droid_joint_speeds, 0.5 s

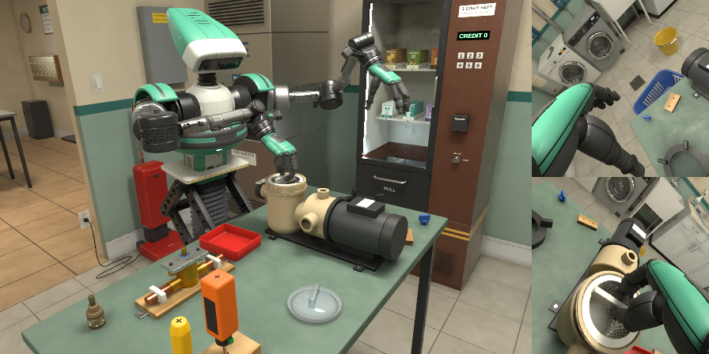R joints 97 29 -90 128 -128 91 -89, 389 24 185, 3 0 -100, 99 14 3, 5, tips 15 36 124, 22 56 125, 5 56 125, -10 43 56, -22 42 50. L joints 88 58 -48 97 69 -95 29, 543 307 368, 0 0 -100, -100 0 0, 96, tips 15 12 123, 21 -106 124, 4 -106 125, -13 -107 122, -28 -104 102. Torso joints 272. Base. Camera 1170 -755 573, -70 63 -33, 67 74 -4

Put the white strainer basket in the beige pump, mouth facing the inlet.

[-0.04, 0.00, -0.07, -0.01, -0.08, -0.04, 0.03, 1.00, 0.000, 0.000, 0.000, 0.000, 0.000, 0.000, 0.000, 0.000, 0.000, 0.000, 0.000, 0.000, 0.000, 0.000, 0.000, 0.00, 0.00, 0.00, 0.00, 0.00, 0.00, 0.00, 0.00, 0.000, 0.000, 0.000, 0.000, 0.000, 0.000, 0.000, 0.000, 0.000, 0.000, 0.000, 0.000, 0.000, 0.000, 0.000, 0.000, 0.000, 0.000, 0.000]
